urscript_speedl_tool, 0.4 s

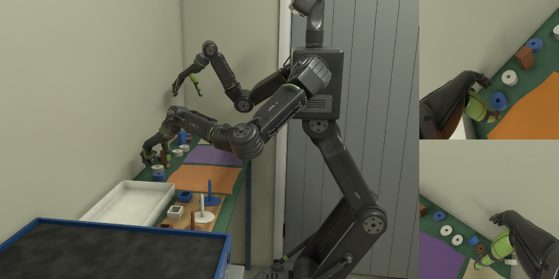R -106 275 1700, 0 100 0, -98 0 18, 96, tips 15 -12 123, 21 106 124, 4 106 125, -13 107 122, -28 104 102. L -203 472 1325, -1 100 0, 90 1 -43, 64, tips 15 -7 125, 23 -86 125, 6 -86 125, -10 -40 66, -22 -39 59. Base. Camera 532, -1 28 96, 100 2 0

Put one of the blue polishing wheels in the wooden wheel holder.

speedl(in_tool([0.000, 0.000, 0.000, 0.00, 0.00, 0.00]), a=5) # right
rq_move(0) # right
set_thumb([0.000, 0.000, 0.000]) # right
set_index([0.000, 0.000, 0.000]) # right
set_middle([0.000, 0.000, 0.000]) # right
set_ring([0.000, 0.000, 0.000]) # right
set_little([0.000, 0.000, 0.000]) # right
speedl(in_tool([0.000, -0.002, 0.077, 0.00, 0.00, 0.00]), a=5) # left
rq_move(86) # left
set_thumb([0.000, 0.000, 0.000]) # left
set_index([0.000, 0.000, 0.000]) # left
set_middle([0.000, 0.000, 0.000]) # left
set_ring([0.000, 0.000, 0.000]) # left
set_little([0.000, 0.000, 0.000]) # left
set_base([0.000, 0.000, 0.000])
